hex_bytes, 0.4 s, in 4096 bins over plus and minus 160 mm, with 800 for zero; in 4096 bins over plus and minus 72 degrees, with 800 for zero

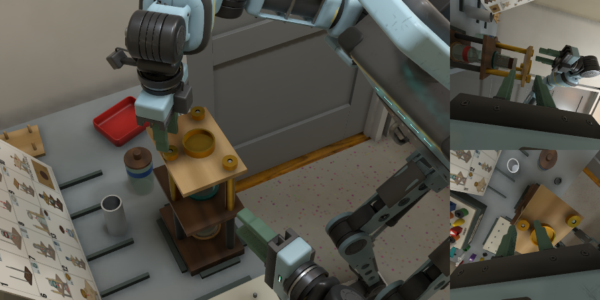R -105 743 679, -1 100 -1, 30 1 96, 34. L 26 801 537, -64 0 77, 0 -100 1, 36. Camera 1066, -1 75 66, 100 1 0

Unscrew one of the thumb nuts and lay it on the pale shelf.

7BD7958147E07FA82FB14800800800800800800AC3
